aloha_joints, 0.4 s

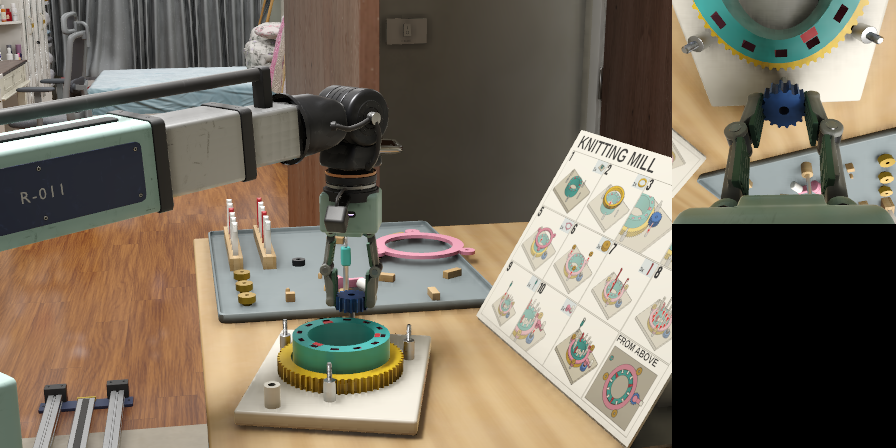R joints 7 94 92 53 0 -94 140, 648 -79 86, 0 0 -100, -54 84 0, 36. Torso joints 666. Base. Camera -260 -863 479, 72 64 -24, 66 -75 -1
[0.130, 1.632, 0.092, 0.053, -0.002, -1.637, 2.445, 0.38, 0.666, 0.000, 0.000, 0.000]

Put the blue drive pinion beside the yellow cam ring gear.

[0.130, 1.614, 0.092, 0.053, -0.002, -1.618, 2.446, 0.00, 0.666, 0.000, 0.000, 0.000]
